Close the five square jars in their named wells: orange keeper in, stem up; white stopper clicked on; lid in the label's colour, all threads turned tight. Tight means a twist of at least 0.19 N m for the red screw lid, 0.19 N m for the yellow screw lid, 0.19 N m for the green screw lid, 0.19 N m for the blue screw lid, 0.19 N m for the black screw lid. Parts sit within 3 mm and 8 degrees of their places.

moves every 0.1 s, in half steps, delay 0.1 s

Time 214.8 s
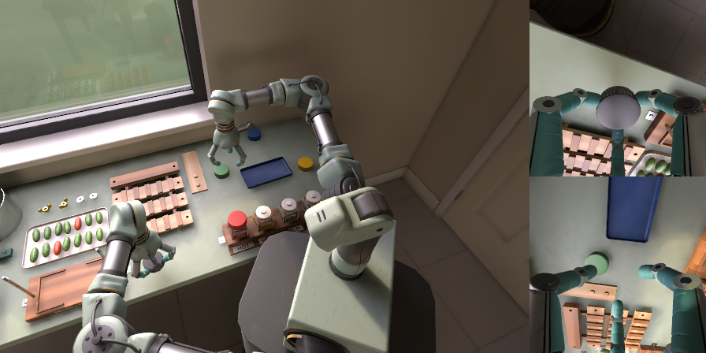C550 R475699452499600501490501400066t500459643i535521643m464520643e545640460 L421714356500600499478499402052t500535640i529484636m471483637e432656287

R550522639504546502500 L500476498500408500500
R552522639504546502500 L502478498500408500500
R552522639506546502500 L502478498500412500500
R552522639506546502500e516514502 L502482498500422500500
R550522639506546502500e504510500 L502484496500436500500
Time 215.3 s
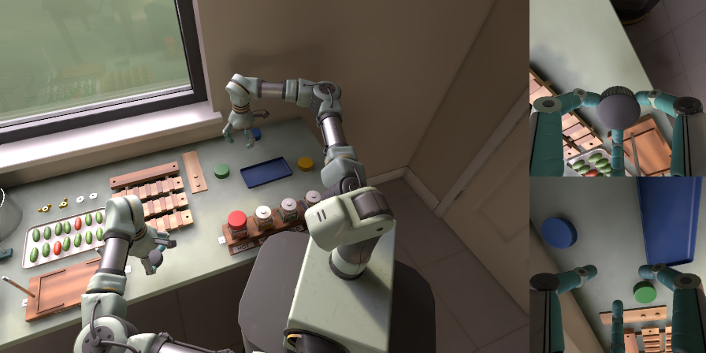C550 R486705483499600503456502410066t500459643i535521643m464520643e555646462 L421709356501600500543499410052t500535640i529484636m471483637e432657287

R549520633504544504500e488508502 L500488496500456500500
R545522621504540504500 L500492496500474500500e500510506
R534526591504530504500
R521532557504520502500 L502498498500496500500t500482492i481509492m519512491
R509524524
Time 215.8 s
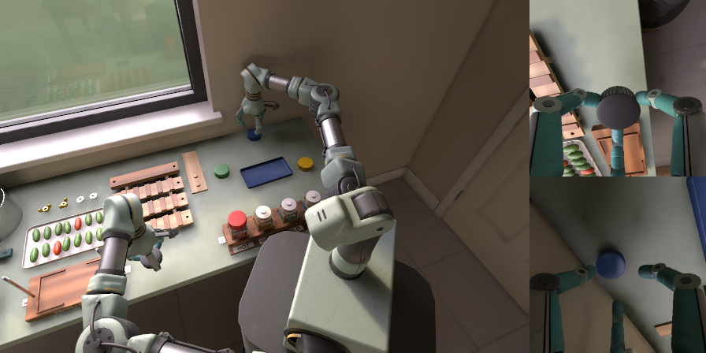C550 R494711508497600506434502425066t500459643i535521643m464520643e553649462 L421708356501600500561499421052t500535640i529484636m471483637e432658287

hold
R502500498502502500500
hold
hold
R502514498
